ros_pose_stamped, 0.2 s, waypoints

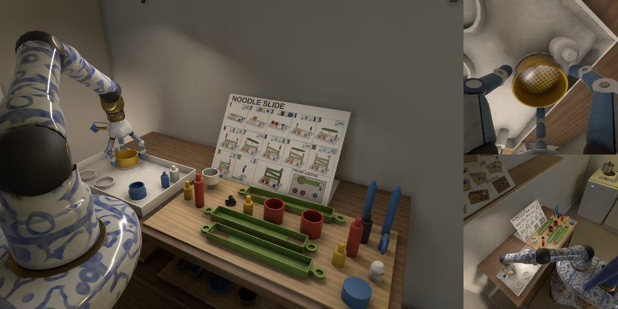R 535 369 46, 9 0 -100, 100 -1 9, 102, tips 0 -59 147, 51 29 147, -51 29 147. Base. Camera -151 -484 554, 78 45 -44, 50 -87 0
pose: {position: {x: 0.5351, y: 0.3692, z: 0.0463}, orientation: {x: 0.710, y: 0.703, z: 0.033, w: 0.032}}
gripper: {position: 0.1020}
thumb: {thumb_x: 0.0000, thumb_y: -0.0594, thumb_z: 0.1466}
index: {index_x: 0.0510, index_y: 0.0293, index_z: 0.1469}
middle: {middle_x: -0.0508, middle_y: 0.0293, middle_z: 0.1467}
base: {forward: 0.0000, left: 0.0000, turn_left: 0.000}

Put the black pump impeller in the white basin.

pose: {position: {x: 0.5351, y: 0.3692, z: 0.0563}, orientation: {x: 0.710, y: 0.703, z: 0.033, w: 0.032}}
gripper: {position: 0.1028}
index: {index_x: 0.0513, index_y: 0.0296, index_z: 0.1468}
middle: {middle_x: -0.0516, middle_y: 0.0292, middle_z: 0.1465}
base: {forward: 0.0004, left: 0.0005, turn_left: -0.001}
